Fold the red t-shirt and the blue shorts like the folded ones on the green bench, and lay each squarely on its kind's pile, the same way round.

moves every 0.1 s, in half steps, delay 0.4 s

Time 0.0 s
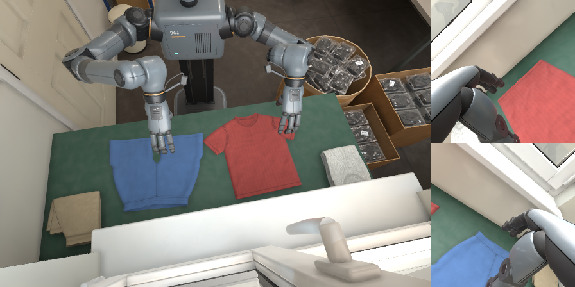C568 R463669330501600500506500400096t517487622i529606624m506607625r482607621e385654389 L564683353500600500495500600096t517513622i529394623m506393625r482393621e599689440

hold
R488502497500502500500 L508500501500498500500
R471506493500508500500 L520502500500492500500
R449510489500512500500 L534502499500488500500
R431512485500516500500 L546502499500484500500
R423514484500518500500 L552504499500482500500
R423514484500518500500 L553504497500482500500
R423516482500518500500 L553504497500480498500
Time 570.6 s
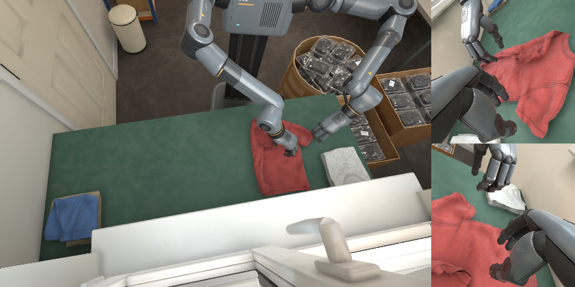C568 R576716336500600501593500463035t517521624i526572625m506572625r485572621e488636396 L617717357500600500584500554036t516479624i526427625m506427625r485427621e672641445

hold
hold
hold
R498500500500502500500 L498500500
R496500500 L496500500 B500500502
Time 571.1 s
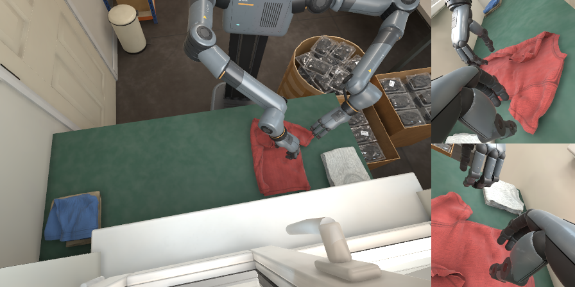C568 R576716335500600500593500463035t517521624i526572625m506572625r485572621e489637396 L617718359500600500585500553036t516479624i526427625m506427625r485427621e673640446

R494500499 L496500500500502500500 B501500504
R494500501 L496500500 B501500507
R494500501500502500500e500486500 L494500497 B501500509
R490500501e498486500 L490500497500502500500e501502492 B501500511
R484498500500504500500e488494499 L486500497 B501500512
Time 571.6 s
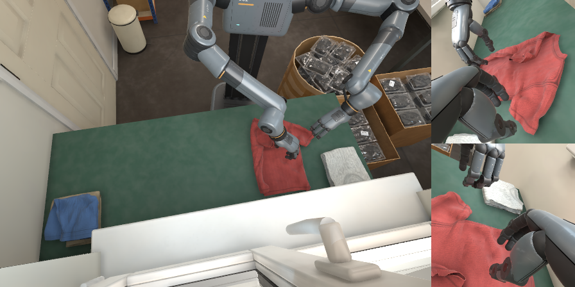C568 R576716335500600500593500462035t517521624i526572625m506572625r485572621e489636395 L617718359500600500585499553036t516479624i526427625m506427625r485427621e673640446

R478500500500504500500e484492500 L482498494500504500500 B502500514
R472500499500504500500e482490500 L479500494500506500500 B502500515
R472500499500506500500 L477500490500506500500 B502500517
R468500497500506500500 L473500489500506500500 B502500518
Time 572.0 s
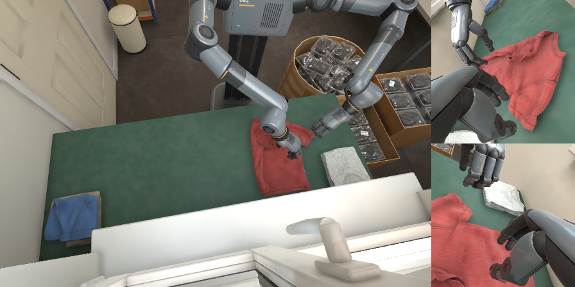C568 R579716335500600500593500463035t517521624i526572625m506572625r485572621e490634393 L619718360500600500584500554036t516479624i526427625m506427625r485427621e673641448

R464500498500506500500 L471500489500506500500 B503500520
R462500498500508500500 L469500489500506500500 B503500521
R458500498500508500500 L467500487500508500500 B502500522
R456500498500508500500 L463500486500508500500 B502500522
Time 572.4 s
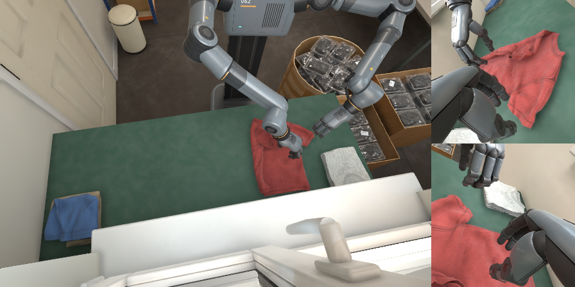C568 R580716335500600500593500464035t517521624i526572625m506572625r485572621e490632390 L620718361500600501584499554036t516479624i526427625m506427625r485427621e674646451

R454498497500508502500 L461500486500508500500 B503500523
R454498497500510500500e473478505 L459498484498510500500 B503500523
R452502497500510500500e471476507 L460500482500510500500 B503500524
R450500497500508500500e469480507 L460500482500508500500 B503500524
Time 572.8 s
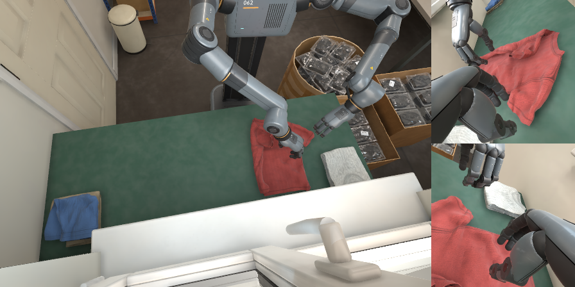C568 R581716336500600500594500465035t517521624i526572625m506572625r485572621e489628386 L621718362500600501583499555036t516479624i526427625m506427625r485427621e675651453

R450500497502510500500 L459498484500508500500 B503500524
R450500497500510500500 L457498484500510502500 B503500523
R450500497500510500500 L458500482498510502500 B503500522
R450500497500510500500 L459502484500510500500 B503500522
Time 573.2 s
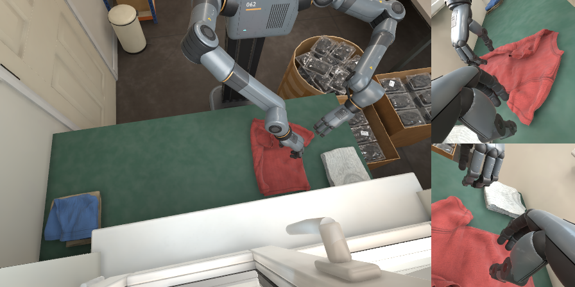C568 R581716336500600500594500465035t517521624i526572625m506572625r485572621e490623381 L621718362500600501583499556036t516479624i526427625m506427625r485427621e675657454

R452500495500508500500 L459500484500508500500 B503500522
R454500497502508500500 L461498484500508500500 B502500521
R456500498502508500500 L463500484500508500500 B502500519
R456500498500508500500 L465498484498508500500 B502500518
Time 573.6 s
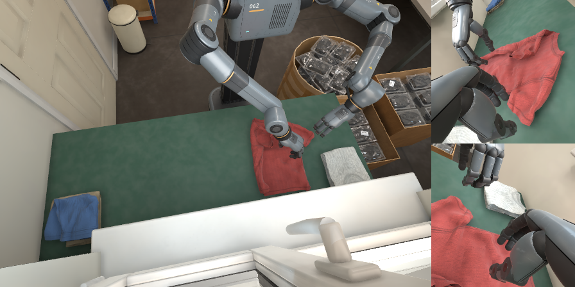C568 R580716336500600500594500465035t517521624i526572625m506572625r485572621e489620378 L621718362500600501584500555036t516479624i526427625m506427625r485427621e674661455

R458502498500508500500 L465500484500508500500 B502500517
R462502498500508500500 L467500485500508500500 B502500515
R466500497500508500500e475494508 L471500487500506500500 B502500513
R468500497500506500500e479490508 L473498489500506500500 B502500511
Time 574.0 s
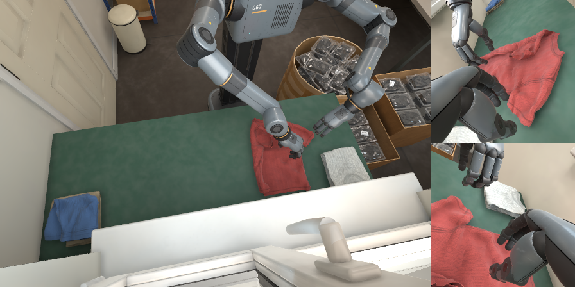C568 R580716335500600500594500465035t517521624i526572625m506572625r485572621e487620375 L620718361500600500584500555036t516479624i526427625m506427625r485427621e673664455

R472498497500504500500e475498508 L477500492500506500500 B501500510
R476500500500504502500e479502506 L481500492498504500500 B501500508
R480500498500504502500 L483498492498504500500 B501500506
R484500498500504500500 L485498492500504500500 B501500504
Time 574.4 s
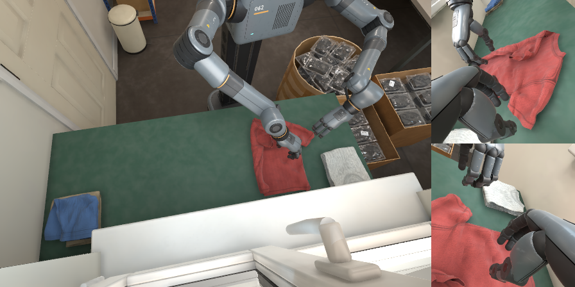C568 R578716335501600500593499463035t517521624i526572625m506572625r485572621e486620373 L619718360500600501584500554036t516479624i526427625m506427625r485427621e672666454

R486500499 L489500493
R488500499 L490500495500502500500
R492500499500502500500 L494500497
R496500500 L496500500
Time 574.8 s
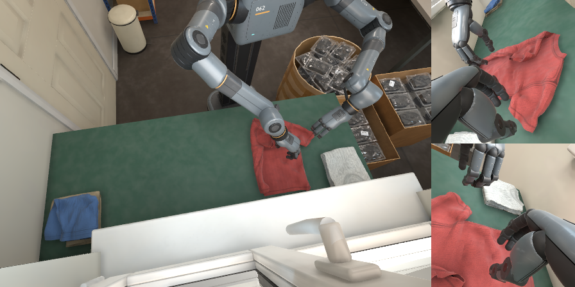C568 R577716335500600500593500462035t517521624i526572625m506572625r485572621e484620373 L617718359500600500585500553036t516479624i526427625m506427625r485427621e671667453

R498500500
hold
hold
R513500489500498500500t500502500i500499500m500498500 L500500500500502500500
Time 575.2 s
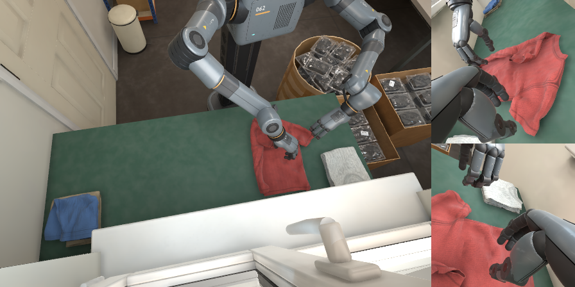C568 R575716334500600500592500461035t517521624i526572625m506572625r485572621e482620373 L616718359500600500585500552036t516479624i526427625m506427625r485427621e670668451

R528500477498494500500t500503500i500498500r500498500 L502502502500504500500
R542502466498490500500t500509498i500495499m500497499e550500487 L504508502500506500500
R546506460498488500500t500501500i500498500m500499500e554512485 L506512503500508500500
R548508461498488500500 L504514502500510500500
R546510462498488500500 L502514502500510500500
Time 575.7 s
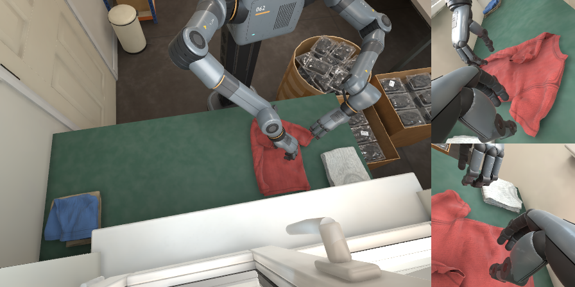C568 R576716333500600500593500462033t517522624i526572625m506571625r485572621e486619372 L615718359500600500586500551036t516479624i526427625m506427625r485427621e670668451

R542512464498486498500 L500518502500510500500
R538514466496486498500 L500520502500510500500
R533516467496488498500 L500520502500508500500
R531518469496488500500 L502522502500508500500
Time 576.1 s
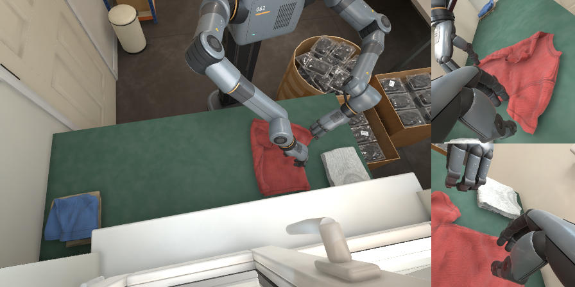C568 R587718324500600499596499470028t517525624i526570625m506570625r485570621e497625369 L617721359500600500589500546036t516479624i526427625m506427625r485427621e670669451

R529524471498488500500 L502524502500510500500
R525530472498488500500 L500528500500512500500
R521540474498490500500 L500532500500512500500
R519546476500490500500 L500532502500510500500
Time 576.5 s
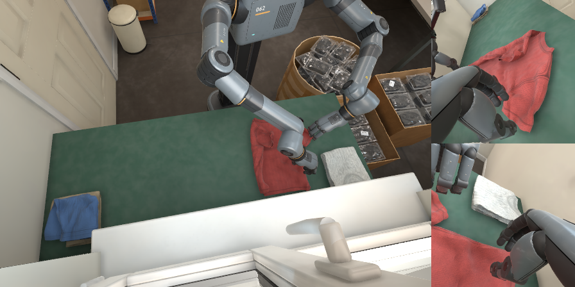C568 R595721317502600497598497480029t517524624i526570625m506570625r485570621e504638367 L617725360500600500592500539036t516479624i526427625m506427625r485427621e668670450

R514540483500492500500 L500528502500508500500
R509530491498496500500 L500520500500506500500
R505514494498498500500 L500510502500504500500
L498502502
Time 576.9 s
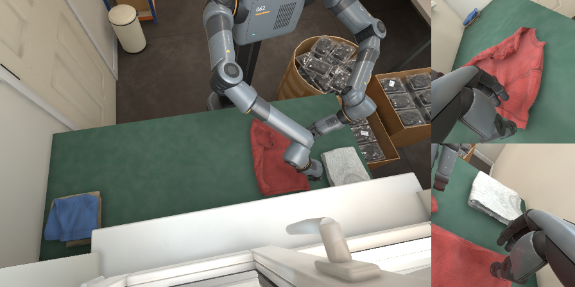C568 R600729311502600497599498488029t517524624i526570625m506570625r485570621e515651369 L617732360500600500595500531036t516479624i526427625m506427625r485427621e666673448

R498498498
hold
R500500500 L500502500
R504510500 L500510500
